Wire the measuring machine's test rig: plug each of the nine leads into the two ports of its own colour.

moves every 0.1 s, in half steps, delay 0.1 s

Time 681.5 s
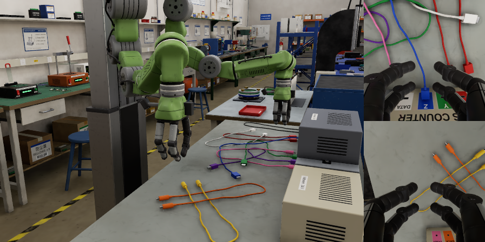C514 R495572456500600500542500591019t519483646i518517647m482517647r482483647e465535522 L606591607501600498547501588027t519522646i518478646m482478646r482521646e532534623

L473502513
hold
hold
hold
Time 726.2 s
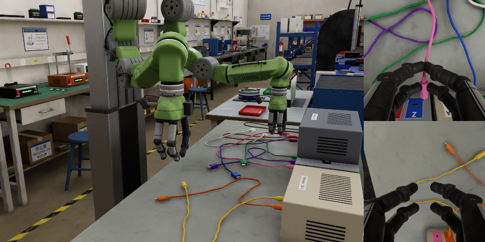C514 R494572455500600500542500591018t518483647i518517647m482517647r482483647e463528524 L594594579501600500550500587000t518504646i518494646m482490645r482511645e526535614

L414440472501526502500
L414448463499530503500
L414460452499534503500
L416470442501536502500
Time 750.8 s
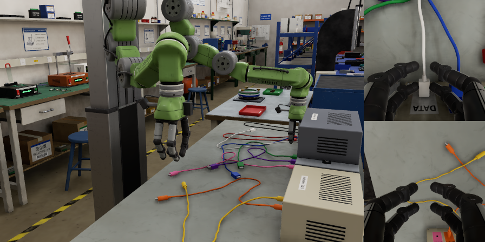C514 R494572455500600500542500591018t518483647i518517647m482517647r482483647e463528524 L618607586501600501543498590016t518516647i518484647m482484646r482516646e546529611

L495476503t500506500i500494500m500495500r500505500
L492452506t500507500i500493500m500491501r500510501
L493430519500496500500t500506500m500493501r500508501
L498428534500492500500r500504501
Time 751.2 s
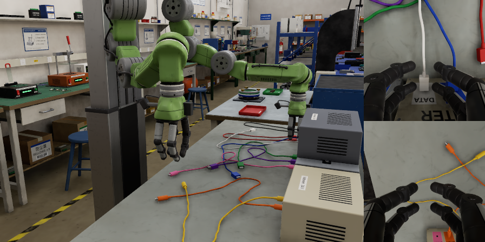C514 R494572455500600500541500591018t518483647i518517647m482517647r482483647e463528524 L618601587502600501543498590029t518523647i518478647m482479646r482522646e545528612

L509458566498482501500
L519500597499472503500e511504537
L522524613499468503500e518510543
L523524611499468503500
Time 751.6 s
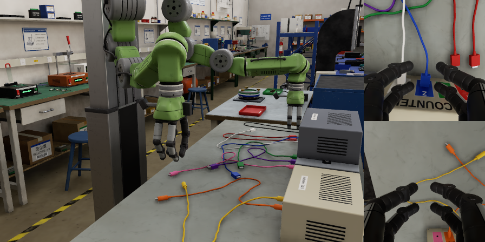C514 R494572455500600500542500591018t518483647i518517647m482517647r482483647e463528524 L620595602501600501529499596033t518525647i518476647m482476646r482524647e544527617

L520518594498474501500
L512512569500480500500
L503506539
L500500513502496499500
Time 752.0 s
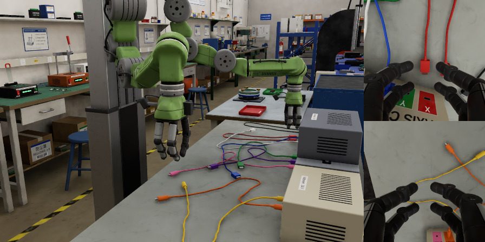C514 R494572456500600500542500591018t518483647i518517647m482517647r482483647e463528524 L624599620500600500512501599033t518525647i518475647m482476646r482524647e547527625

hold
hold
hold
hold
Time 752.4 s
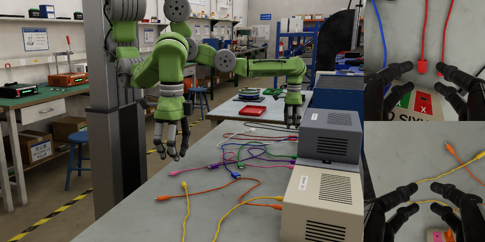C514 R494572455500600500542500591018t518483647i518517647m482517647r482483647e463528524 L624599620500600500511500599033t518525647i518475647m482476646r482524647e547527625

L497498499
hold
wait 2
L489524501t500499500i500501500m500501500r500499500e496498500
L480552500500502500500
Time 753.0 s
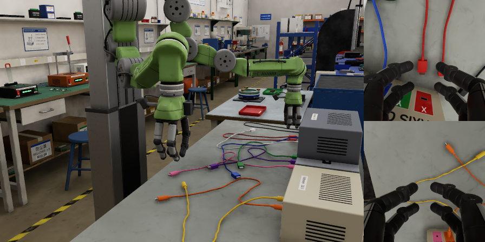C514 R494572455500600500542500591018t518483647i518517647m482517647r482483647e463528524 L624599620500600500511500599033t518525647i518475647m482476646r482524647e547527625

L477566502500504500500
L483564501499504498500
L490552502
L496540502
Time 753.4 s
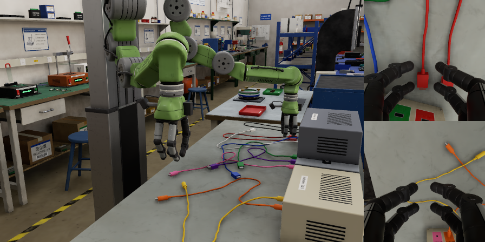C514 R494572455500600500541500591018t518483647i518517647m482517647r482483647e463528524 L620611620500600500513500599031t518524647i518476647m482477646r482523647e545530625

L498520501
hold
L496504500
hold
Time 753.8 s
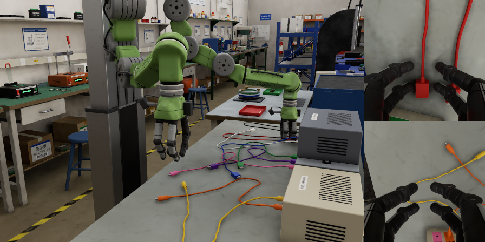C514 R494572455500600500541500591018t518483647i518517647m482517647r482483647e463528524 L620616620500600500513500599031t518524647i518477646m482477646r482523647e546532625

Lt500497500i500502500m500502500r500497500
Lt500495500i500505500m500504500r500495500
Lm500504500
Lt500495500m500504500r500495500
Lt500495500i500505500m500505500r500495500
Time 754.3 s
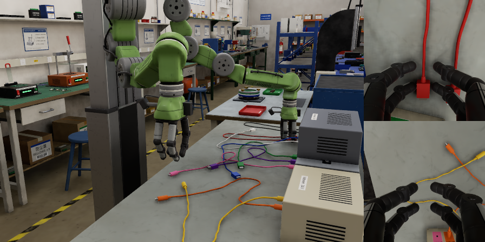C514 R494572455500600500541500591018t518483647i518517647m482517647r482483647e463528524 L620616620500600500513500599023t518520647i518480646m482480646r482519647e546532625

Lt500495500r500495500
Lt500495500i500504500m500499500r500499500
Lt500495500i500505500m500499500
Lt500495500
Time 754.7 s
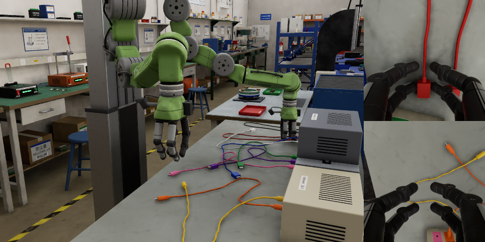C514 R494572455500600500541500591018t518483647i518517647m482517647r482483647e463528524 L620616620501600500513500599013t518514647i518485646m482481647r482517647e546532625

Lt500495500i500505500
Lt500495500i500505500
Lt500495500i500505500
Lt500495500i500505500
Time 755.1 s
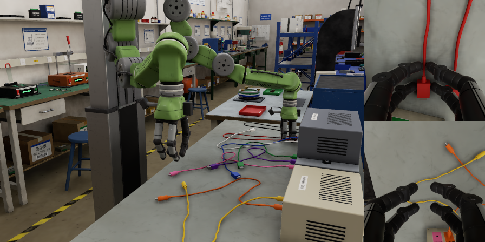C514 R494572455500600500541500591018t518483647i518517647m482517647r482483647e463528524 L620616620501600500513500599002t518509647i518490647m482481647r482517647e546532625

Lt500495500i500505500
Lt500494500i500506500
Lt500493499i500507499
Lt500496498i500504498m500502499r500498499
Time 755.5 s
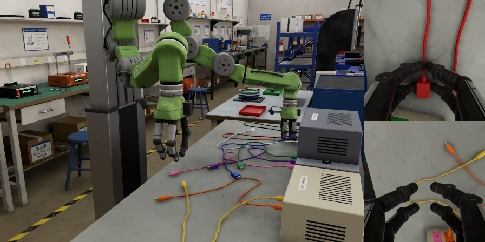C514 R494572455500600500542500591018t518483647i518517647m482517647r482483647e463528524 L620615620500600500514500599000t518507648i518491648m482480647r482517647e546532625

Lt500484492i500521489m500520493r500481493
Lt500473483i500536476m500535482r500465481
Lt500466476i500546464m500544472r500456471
Lt500467477i500544466
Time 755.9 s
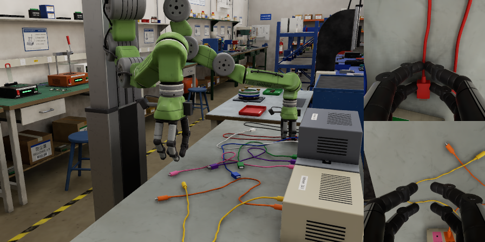C514 R494572455500600500542500591018t518483647i518517647m482517647r482483647e463528524 L620616620500600500514500599000t518505647i518493647m482483646r482515646e546531625

Lr500458472
L496502500
L496488500
L496470500
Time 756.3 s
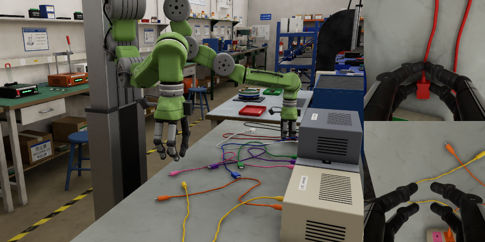C514 R494572455500600500541500591018t518483647i518517647m482517647r482483647e463528524 L620616620500600500514500599000t518505647i518494647m482483646r482514646e546532625

L500450500
L498442501
L498446501
L498460501
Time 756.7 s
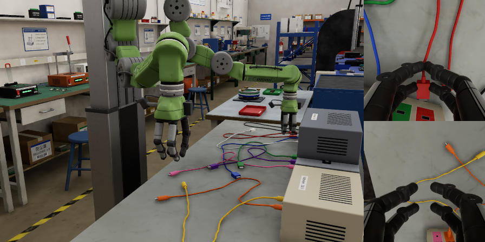C514 R494572455500600500542500591018t518483647i518517647m482517647r482483647e463528524 L620606620501600500513500599000t518505647i518494647m482483646r482514646e544530626

L498480501
hold
hold
L498498501
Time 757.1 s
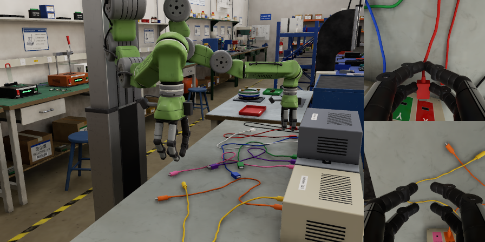C514 R494572455500600500542500591018t518483647i518517647m482517647r482483647e463528524 L620602620500600500513500599000t518505647i518494647m482483646r482514646e543529626

hold
L495498498
L485496476500504500500
L472494449500508500500
L457490423499512503500
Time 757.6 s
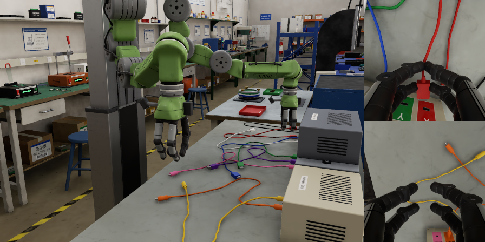C514 R494572456500600500541500591018t518483647i518517647m482517647r482483647e463528524 L619602618500600500514500599000t518505647i518494647m482483646r482514646e542529625

L450488406499514503500
L445488400499514503500
L445490400498514501500
L447488401498514501500
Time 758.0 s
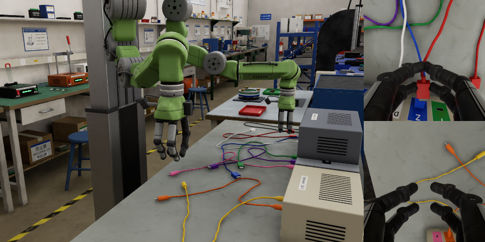C514 R494572455500600500542500591018t518483647i518517647m482517647r482483647e463528524 L609600600499600500523500597000t518503646i518495646m482483646r482514646e535530619

L447488401499514503500
L447488401499516503500
L448492403499516503500
L453498405499514503500
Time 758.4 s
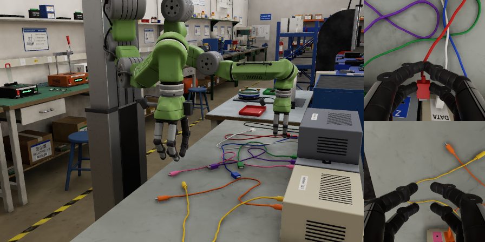C514 R494572455500600500542500591018t518483647i518517647m482517647r482483647e463528524 L599598579499600500533500594000t518504646i518494646m482483646r482514646e530529613

L467508410499512503500
L496530435
L522546461
L536542479
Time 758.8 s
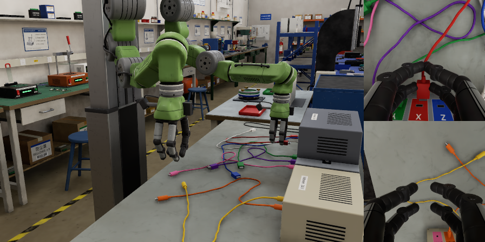C514 R494572455500600500542500591018t518483647i518517647m482517647r482483647e463528524 L593600561497600501541501591000t518504646i518494646m482483646r482514646e532528605

L535528486497502499500
L522514494
hold
L500498504
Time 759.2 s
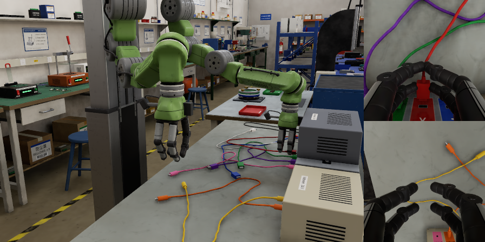C514 R494572455500600500541500591018t518483647i518517647m482517647r482483647e463528524 L599607557496600500542501591000t518504646i518494646m482483646r482514646e539527600

hold
hold
hold
hold
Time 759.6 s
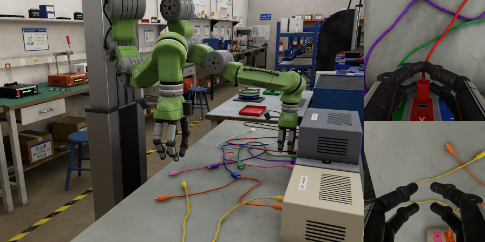C514 R494572455500600500542500591018t518483647i518517647m482517647r482483647e463528524 L599607558497600500542501591000t518504646i518494646m482483646r482514646e539527600

L502500504
hold
hold
hold
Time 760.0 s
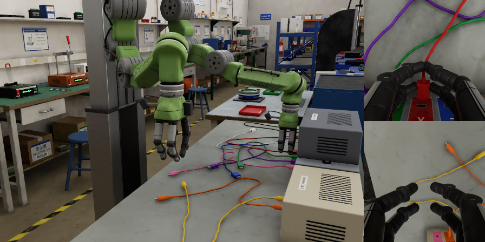C514 R494572455500600500541500591018t518483647i518517647m482517647r482483647e463528524 L599607558497600500542501591000t518504646i518494646m482483646r482514646e539527600

L503496496
L507496492
L512496492
L511498495
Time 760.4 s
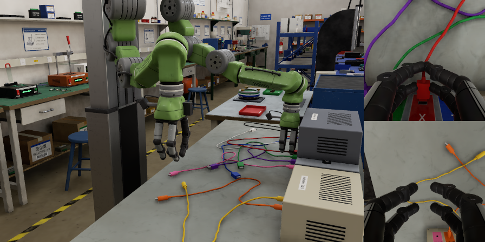C514 R494572455500600500542500591018t518483647i518517647m482517647r482483647e463528524 L600607557497600500542501591000t518504646i518494646m482483646r482514646e540526600

L512496497
L510498498
L508496498
hold
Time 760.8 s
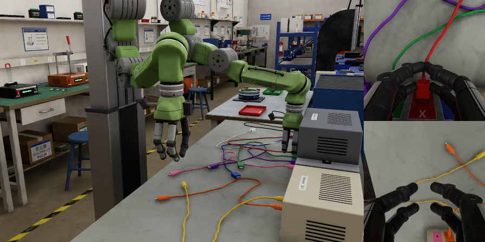C514 R494572455500600500541500591018t518483647i518517647m482517647r482483647e463528524 L602607556497600500542501591000t518504646i518494646m482483646r482514646e542525598

hold
hold
hold
hold
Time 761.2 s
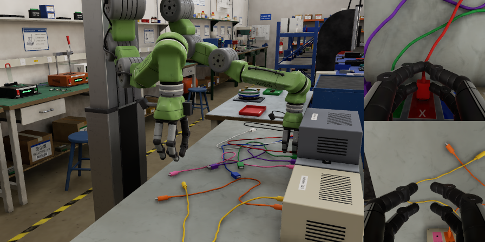C514 R494572455500600500542500591018t518483647i518517647m482517647r482483647e463528524 L602607556497600500542501591000t518504646i518494646m482483646r482514646e543525598

L507498497
L511500495
L514498493
L518496492
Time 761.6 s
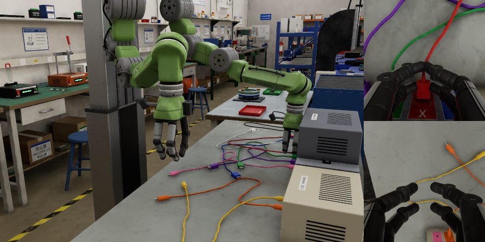C514 R494572455500600500541500591018t518483647i518517647m482517647r482483647e463528524 L603607555496600500542501591000t518504646i518494646m482483646r482514646e544525597

L519496493
hold
hold
L510498498
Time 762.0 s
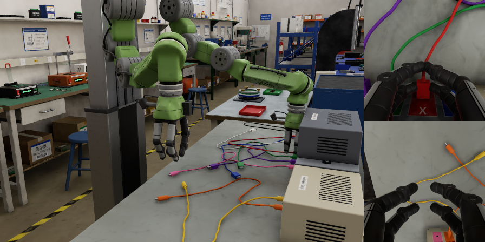C514 R494572455500600500541500591018t518483647i518517647m482517647r482483647e463528524 L604607555496600500542501591000t518504646i518494646m482483646r482514646e545524596

L502498499
L495498503
L494498505
hold
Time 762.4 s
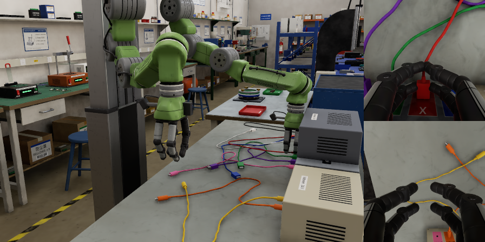C514 R494572455500600500542500591018t518483647i518517647m482517647r482483647e463528523 L604607555497600500542502591000t518504646i518494646m482483646r482514646e544524597

hold
hold
hold
hold
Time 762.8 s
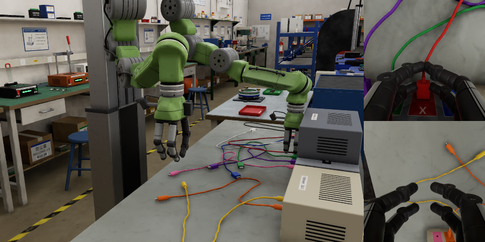C514 R494572455500600500542500591018t518483647i518517647m482517647r482483647e463528524 L604607555497600500542502591000t518504646i518494646m482483646r482514646e543525598

L496500502t500470479i500541468m500542474r500459473
Lt500480486i500531479m500533482r500468482
Lt500501496i500506494m500513495r500489495
Lt500516500i500486500m500497500r500505500
L497500504t500518501i500482501m500495501r500507501
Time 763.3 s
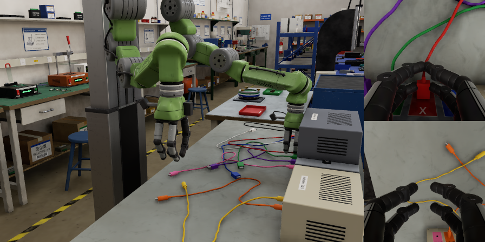C514 R494572455500600500541500591018t518483647i518517647m482517647r482483647e463528524 L604607555497600500542502591000t518505646i518495646m482483646r482515646e543525598

L497496504i500481503m500494501r500507501
L495478504t500506501i500491501
L492456506m500499500r500502500
L489432505
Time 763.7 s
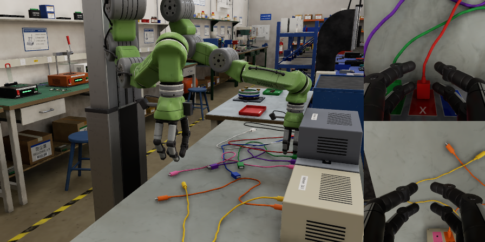C514 R494572455500600500542500591018t518483647i518517647m482517647r482483647e463528524 L603606555497600500542501591028t518522647i518478647m482478647r482522647e543524598

L486422502500506500500r500499500
L471444498500518500500
L454480495500530500500
L446502494500536500500
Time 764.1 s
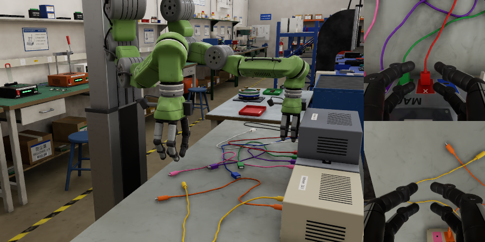C514 R494572455500600500542500591018t518483647i518517647m482517647r482483647e463528524 L600593555498600499547501588028t518522647i518478646m482478647r482522647e538522600

L445506495500538500500
L444508493500538500500
L445508495500538500500
L446508494500538500500
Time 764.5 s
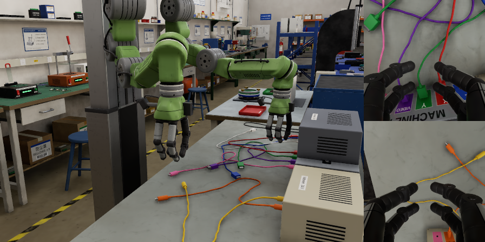C514 R494572455500600500542500591018t518483647i518517647m482517647r482483647e463528524 L589593554499600500568501573028t518522647i518478646m482478647r482522647e530526603

L446508494500536500500
L446508494500536500500
L445508495500538500500
L445506495500538500500
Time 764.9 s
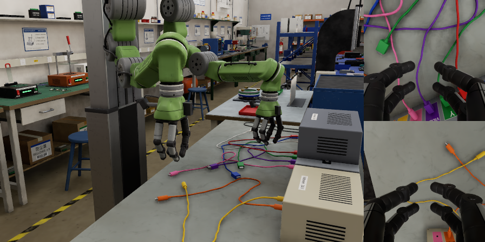C514 R494572455500600500541500591018t518483647i518517647m482517647r482483647e463528524 L578595552499600500585500553028t518522647i518478646m482478647r482522647e522529605

L445508495500538500500e470518512
L446508494500536500500e473516513
L446508494498536501500e473514513
Re502498499 L446506494498536501500e475512514
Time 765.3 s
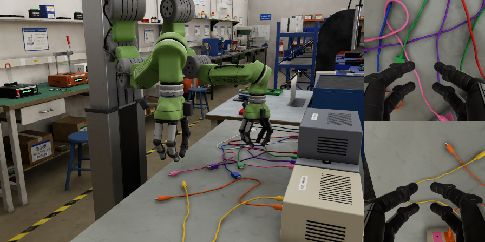C514 R494572455500600500542500591018t518483647i518517647m482517647r482483647e463528524 L567597550500600501596500528028t518522647i518478646m482478647r482522647e516532608

L447508496500536500500
L456506496500530500500
L468504497500522500500
L482502500
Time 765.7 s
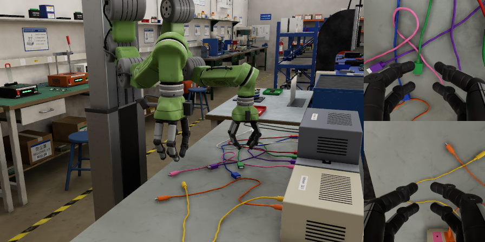C514 R494572455500600500541500591018t518483647i518517647m482517647r482483647e463528524 L557598549501600500600499504028t518522647i518478646m482478647r482522647e510535611

L495500503498504501500
hold
hold
hold
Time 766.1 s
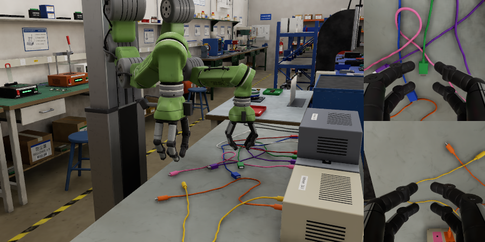C514 R494572455500600500541500591018t518483647i518517647m482517647r482483647e463528524 L555599549500600499600500498028t518522647i518478646m482478647r482522647e509535612

hold
L498498501
hold
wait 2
L498526501t500501500i500499500m500499500r500502500e503496496
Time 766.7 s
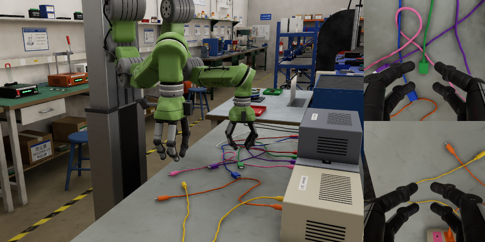C514 R494572455500600500542500591018t518483647i518517647m482517647r482483647e463528524 L554599548500600499600500498028t518522647i518478646m482478647r482522647e509535612

L497552499500498500500
L497566499
L500562500
L499552503
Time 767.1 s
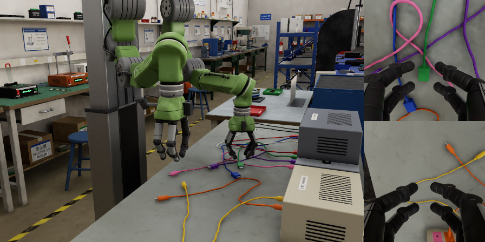C514 R494572455500600500542500591018t518483647i518517647m482517647r482483647e463527524 L554609548500600500600500499030t518523647i518477646m482477647r482523647e510536611

L499538507
L500524518
L500512524
L498510523
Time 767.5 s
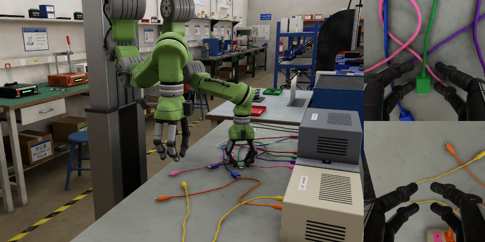C514 R494572455500600500541500591018t518483647i518517647m482517647r482483647e463527524 L554615549500600499600500499030t518523647i518477646m482477647r482524647e510538611

hold
Li500498502
L499508507
Lt500497500i500499502m500503500r500497500
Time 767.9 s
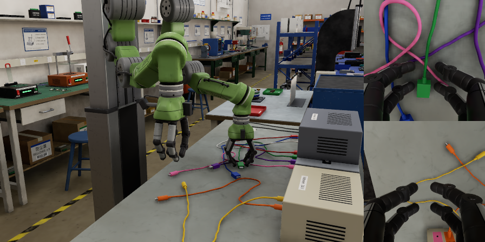C514 R494572455500600500542500591018t518483647i518517647m482517647r482483647e463527524 L554616551500600499600500500029t518523647i518478645m482477647r482524647e510539612

Lt500494500i500502502m500505500r500494500
Li500503501m500505500
Lt500494500m500505500r500494500
Lt500494500i500499501m500505500r500494500
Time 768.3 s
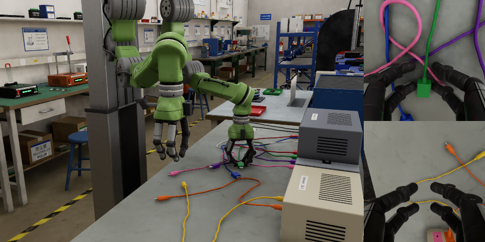C514 R494572455500600500542500591018t518483647i518517647m482517647r482483647e463527524 L554616551500600500600500500022t518517647i518479646m482481647r482519647e510539612

Lt500494500m500506500r500497500
Lt500494500m500501500r500499500
Lt500494500m500500499r500500499
Lt500494500
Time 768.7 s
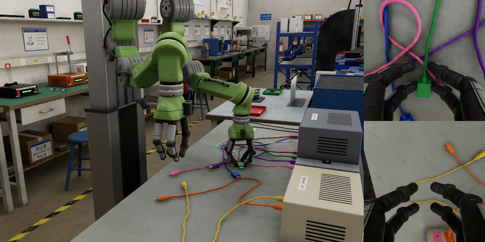C514 R494572455500600500541500591018t518483647i518517647m482517647r482483647e463527524 L554615551500600499600500499016t518511647i518479646m482482648r482518648e510539612

Lt500494499i500499501
Lt500493500
Lt500494500i500499501
Lt500498499m500502499r500499499
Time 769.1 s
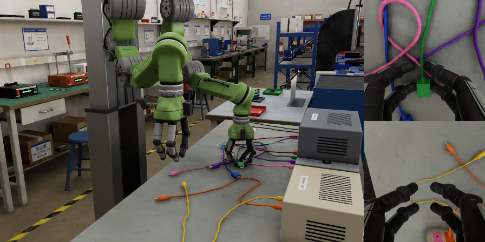C514 R494572455500600500541500591018t518483647i518517647m482517647r482483647e463527524 L554616551500600500600500499010t518504647i518478646m482481647r482518647e510539612

Lt500488493i500518495m500520493r500481493
Lt500477484i500534484m500536481r500465481
Lt500471479i500544475m500545471r500456472
hold
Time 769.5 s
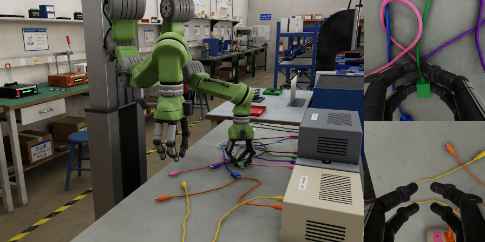C514 R494572455500600500541500591018t518483647i518517647m482517647r482483647e463527524 L554616551500600500600500499001t518499645i518483644m482483646r482515646e510539612

Lt500474481i500539477
L498504505
L498488505
L499470507
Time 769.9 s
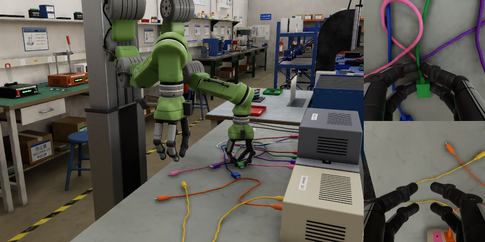C514 R494572455500600500541500591018t518483647i518517647m482517647r482483647e463527524 L554616551500600500600500499000t518499644i518483644m482483646r482514645e509539612

L500450504
L497440504
L498444501
L499460503
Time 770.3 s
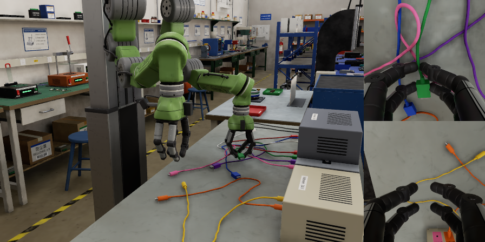C514 R494572455500600500541500591018t518483647i518517647m482517647r482483647e463527524 L554606551501600499600499499000t518499644i518483644m482483646r482514645e508536614

L499480503
hold
hold
hold
